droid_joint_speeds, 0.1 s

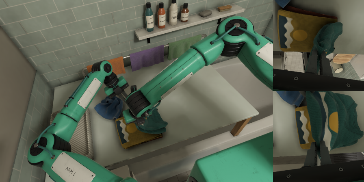R joints 107 -13 -107 93 -94 70 105, 466 221 198, 32 8 -95, 7 -100 -6, 8. L joints 76 46 -73 89 106 -96 -131, 593 233 199, -28 -33 -90, 14 -94 30, 7. Torso joints 696. Base. Camera 78 254 820, 66 -10 -74, -29 -95 -13

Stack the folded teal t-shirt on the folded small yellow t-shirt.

[-0.16, -0.21, -0.08, -0.27, -0.06, -0.08, -0.05, 0.93, -0.11, 0.19, -0.07, -0.04, 0.05, 0.18, -0.26, 0.96, -0.001, 0.000, 0.000, 0.00]
